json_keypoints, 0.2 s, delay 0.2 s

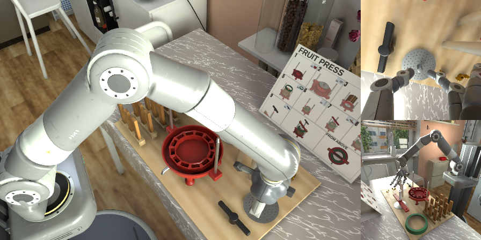R 620 -215 70, 10 6 -99, 86 50 12, 30, tips 0 -28 176, 30 123 158, 0 26 178, -30 123 159. Camera 265 -472 899, 24 60 -76, 90 -42 -5
{"arm": {"points": [607.1, -222.2, 188.9, 597.9, -227.2, 66.7, 641.2, -202.2, 72.8], "thumb": [0.0, -28.0, 175.8], "index": [30.3, 123.2, 158.4], "middle": [0.0, 25.6, 177.8], "ring": [-30.3, 122.7, 158.8]}}

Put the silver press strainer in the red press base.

{"arm": {"points": [607.6, -223.1, 166.4, 604.4, -224.8, 45.1, 636.1, -206.5, 49.6], "thumb": [0.0, -20.1, 175.8], "index": [30.3, 124.8, 156.8], "middle": [0.0, 19.2, 177.8], "ring": [-30.3, 124.8, 156.9]}}
